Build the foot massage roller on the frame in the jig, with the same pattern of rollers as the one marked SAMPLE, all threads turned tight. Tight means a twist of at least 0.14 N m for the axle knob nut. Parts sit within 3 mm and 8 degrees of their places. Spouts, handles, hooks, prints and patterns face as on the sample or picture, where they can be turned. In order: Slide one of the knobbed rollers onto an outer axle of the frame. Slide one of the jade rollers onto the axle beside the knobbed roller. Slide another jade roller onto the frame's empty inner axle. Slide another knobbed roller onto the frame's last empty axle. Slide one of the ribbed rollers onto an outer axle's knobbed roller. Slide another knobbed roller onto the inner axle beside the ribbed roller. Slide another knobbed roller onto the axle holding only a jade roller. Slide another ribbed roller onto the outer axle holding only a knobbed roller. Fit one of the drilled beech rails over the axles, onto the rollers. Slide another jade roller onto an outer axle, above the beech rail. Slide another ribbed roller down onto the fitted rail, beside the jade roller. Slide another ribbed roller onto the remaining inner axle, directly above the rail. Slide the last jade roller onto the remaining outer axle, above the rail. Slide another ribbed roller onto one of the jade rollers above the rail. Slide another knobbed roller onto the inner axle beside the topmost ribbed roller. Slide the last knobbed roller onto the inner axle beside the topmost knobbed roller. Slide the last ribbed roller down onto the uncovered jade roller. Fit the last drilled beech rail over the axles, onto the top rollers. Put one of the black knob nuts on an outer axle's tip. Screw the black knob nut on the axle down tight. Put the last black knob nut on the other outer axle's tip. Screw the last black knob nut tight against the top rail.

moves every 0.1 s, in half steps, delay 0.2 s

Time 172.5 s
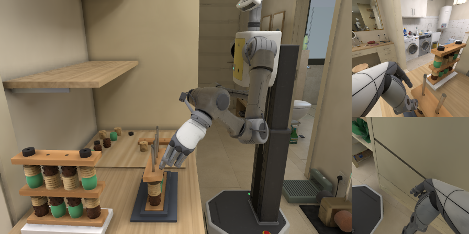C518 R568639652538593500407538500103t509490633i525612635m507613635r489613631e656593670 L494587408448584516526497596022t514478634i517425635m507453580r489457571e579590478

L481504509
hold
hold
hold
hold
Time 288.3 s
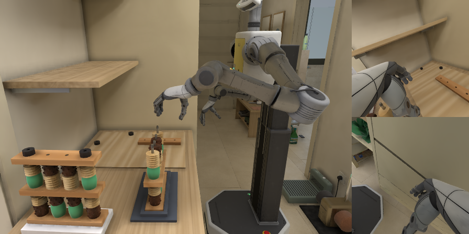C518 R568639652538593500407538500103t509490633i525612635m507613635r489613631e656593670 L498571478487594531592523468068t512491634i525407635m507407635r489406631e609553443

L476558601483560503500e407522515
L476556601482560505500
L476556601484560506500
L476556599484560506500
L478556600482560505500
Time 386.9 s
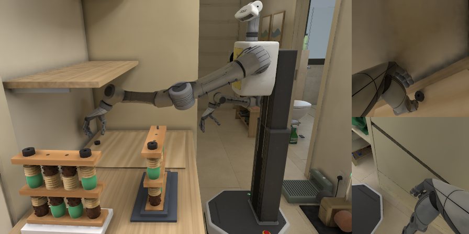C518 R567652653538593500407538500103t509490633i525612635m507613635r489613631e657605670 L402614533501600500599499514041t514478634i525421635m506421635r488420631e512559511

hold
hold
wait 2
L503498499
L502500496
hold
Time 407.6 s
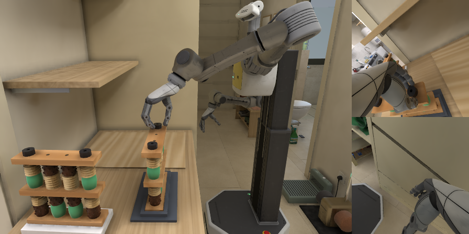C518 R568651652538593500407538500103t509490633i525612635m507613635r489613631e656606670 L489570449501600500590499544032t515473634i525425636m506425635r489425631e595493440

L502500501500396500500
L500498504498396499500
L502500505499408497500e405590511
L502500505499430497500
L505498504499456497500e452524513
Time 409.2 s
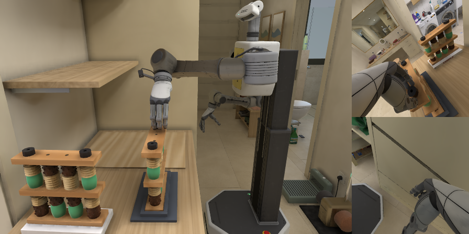C518 R568651652538593500407538500103t509490633i525612635m507613635r489613631e656605670 L488570449500600500502500600032t515473634i525425636m506425635r489425631e571521439

L501498503500520500500t501493500i500508500m500506500r500507500
L501498503500550500500t502490500i500510500m500509500r500510500
L504498502500582500500i500504499m500510500
L505496503500600500500t500495498i499504498m500500499
L507498503500602500500t501486495i498507497m500501498
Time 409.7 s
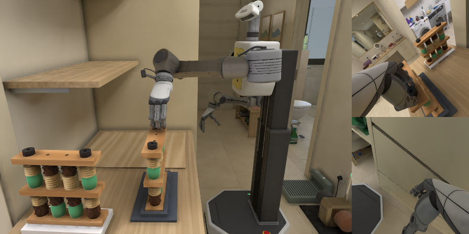C518 R567652652538593500407538500103t509490633i525612635m507613635r489613631e656605670 L488570449500600500527500596022t515470635i526431636m506430636r489433632e579515437

L505498504502604501500t502479493i498513496m500503497
L503496503502602501500t502480494i498514496m500505498
L503496503502596501500t501481494i498516495r500501500
L503496503504588502500t501481494
L504496502504582502500t501481494m500506498
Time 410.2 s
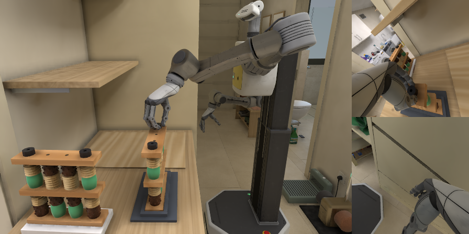C518 R568651652538593500407538500103t509490633i525612635m507613635r489613631e656605670 L488570448501600499592499539021t516467634i525430636m506430635r489435631e595492441

L504496502501576503500t501481494
L504496502499574502500t501481494
L503496503500578500500t501481493m500505498
L503496503501586498500t501481493
L503496503501592498500t501481493
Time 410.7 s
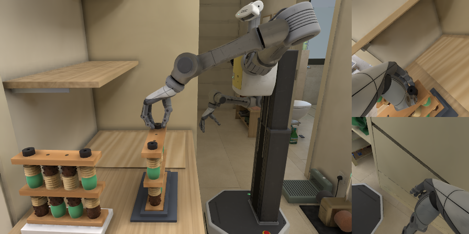C518 R568652652538593500407538500103t509490633i525612635m507613635r489613631e656605670 L488570448500600499596500471020t516467634i525430636m506431635r489436631e594493440

L503496503500598500500t501481494e435578488
L503496503500602500500t501481494
L502496505498604499500t501481494
L503496503499594497500t501480494i498515496
L503496503499572497500t501480494
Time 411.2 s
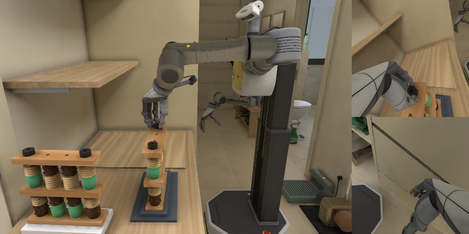C518 R567651652538593500407538500103t509490633i525612635m507613635r489613631e656606670 L488570448499600500542501409021t516468634i525431636m506431635r489436631e578512438

L503496503498544499500t501479494i499514496
L505496503498520499500t501479493
Lt501479493m500503499
L504496502t501479493
Lt501479493
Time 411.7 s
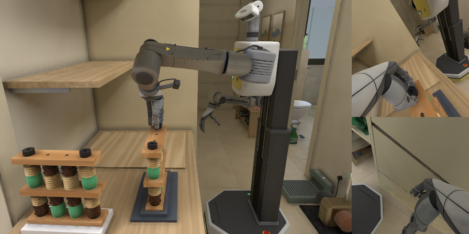C518 R567651652538593500407538500103t509490633i525612635m507613635r489613631e656605670 L488570448499600501497501400020t515469634i526432636m506432634r489436631e568520440

L503496503496496498500t500488497i499507498m500502499
L503496503498490499500t500499500i500501500m500501500
L505496503498470499500t500501500i500499500m500499500r500499500
L505496503498434499500
L506496501497406501500i500498500m500498500r500498500e587432483
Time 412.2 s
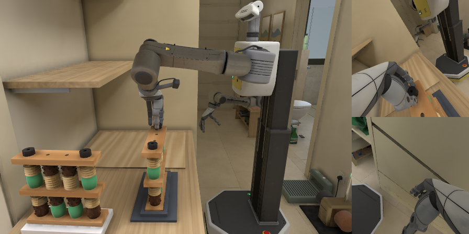C518 R567651652538593500407538500103t509490633i525612635m507613635r489613631e656606670 L488570449500600501501501400023t515471635i526431636m506432635r489436631e570519440

L506496501497396501500t500499500r500498500
L504496502499396502500t500503500i500495500m500495500r500495500
L502500501499396502500i499495500m500495500r500492500
L502500501499400502500t500502500r500492500
L504498502498410504500i499499499m500499500
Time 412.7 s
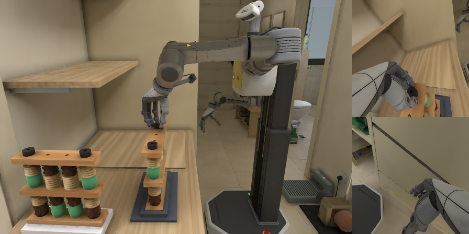C518 R568651652538593500407538500103t509490633i525612635m507613635r489613631e656606670 L488570449501600500573499432030t515473634i526427636m506426635r489431631e590500439

L505498504498422504500m500501500
L503498508501426503500r500499500
L500498509500424504500
L501496507498422504500
L501498507499416502500
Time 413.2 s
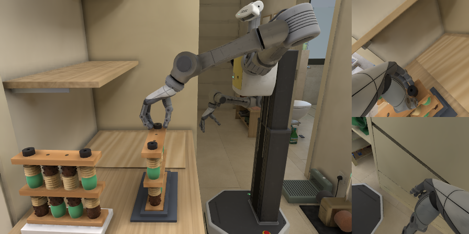C518 R568651652538593500407538500103t509490633i525612635m507613635r489613631e656606670 L488570448502600500600498500032t515474634i525425635m506425635r489425631e596490441

L500498504499406502500
L500498504499400502500
L501498503499398502500e432598484
L501498503498398499500
L500498504498400499500
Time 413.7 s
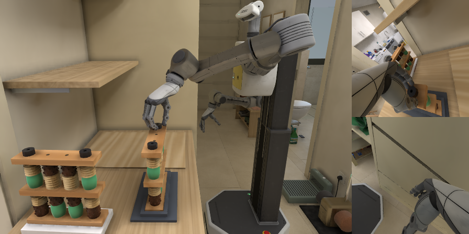C518 R568651652538593500407538500103t509490633i525612635m507613635r489613631e656606670 L488570449500600501568499573032t515474634i525425635m506425635r489424631e588505438

L501498507499418497500
L503498508497442497500e436540515
L505498504497470497500
hold
L504498502
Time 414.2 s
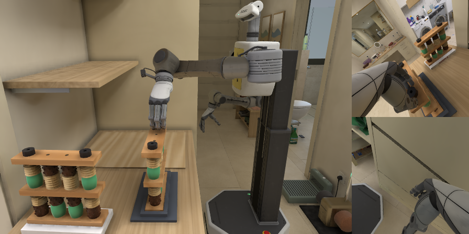C518 R567652652538593500407538500103t509490633i525612635m507613635r489613631e656606670 L488570449500600500504500600032t515474634i525425635m506425635r489424631e571520439

hold
Lt500498500m500501500r500502500
L503498503500506500500t501495500i500504500m500504500r500505500
L503498503500516500500t501492500i500507500m500508500r500508500
L504496502500548500500t502490500i500510500m500510500r500510500
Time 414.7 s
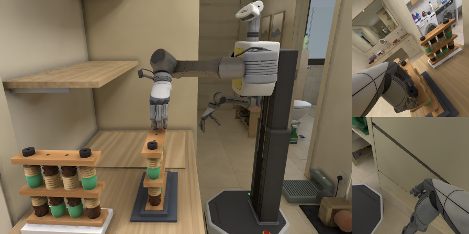C518 R568651652538593500407538500103t509490633i525612635m507613635r489613631e656606670 L488570449500600500503500600031t515472634i525425635m506426635r489426631e571520439

L504496500502580501500t500498500i500503500m500504500r500504500
L505498503502598501500t501492497i499502499m500500499
L505498503501602503500t502483494i499506497m500501498
L505496504501604503500t502478492i499511496m500503497
L503496503502604501500t502480493m500504498
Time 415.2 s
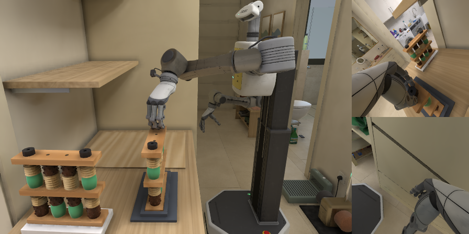C518 R568651652538593500407538500103t509490633i525612635m507613635r489613631e656606670 L488570449501600500557500582022t515468634i525429636m506431635r489434632e588505438

L501496503502598501500t501481494i498514496m500506498r500501500
L503494503501588503500t501481494m500507498
L504496502501582503500t501481494
L502496501500576500500t501481494i499514496
L502496501500574500500t501481494
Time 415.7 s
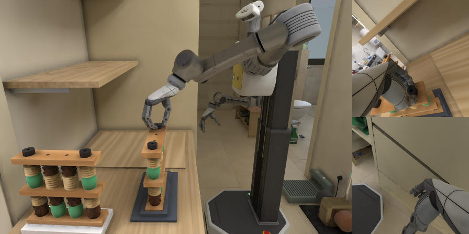C518 R568651652538593500407538500103t509490633i525612635m507613635r489613631e656606670 L489570448501600500599500511020t516466634i524428635m506430635r489434632e597490441

L504496502500578500500t501481493m500506498
L503496503500584500500t501480493
L503496503501590498500t501481494
L503496503501598498500t501481494e435576488
L503496503501602498500t501481494
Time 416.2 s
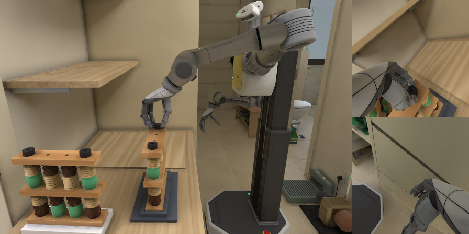C518 R568651652538593500407538500103t509490633i525612635m507613635r489613631e656606670 L488570448500600499583500445020t516466634i525429635m506431635r489435631e590499439

L503496503499604497500t501481494
L505496504499596497500t501480493
L505496504499574497500t501480493m500505498
L505496504499548497500t501480493
L507494503498524499500t501480493
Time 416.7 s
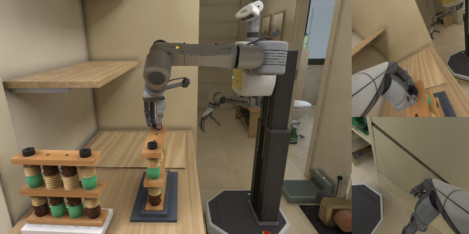C518 R567651652538593500407538500103t509490633i525612635m507613635r489613631e656606670 L488570448499600501508501400020t516467634i525429635m506431635r489435631e571517440

Lt501480493
Lt501479493
Lt501479493
L503496503t501479493
L503496503498496499500t500487496i499508498m500503499
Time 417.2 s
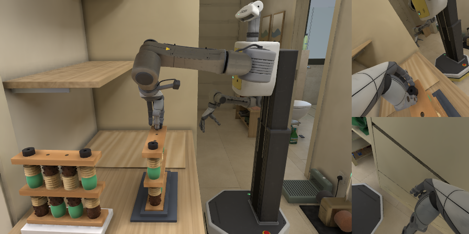C518 R568651652538593500407538500103t509490633i525612635m507613635r489613631e656606670 L488570448499600501497501400020t516467634i525429635m506431635r489435631e568519440

L505496504498490499500t500498500i500501500m500501500
L505496503498472499500t500501500i500499500m500499500r500499500
L505496503499440497500
L506496501499412497500i500498500m500498500r500498500
L508496502498398499500t500499499r500498500
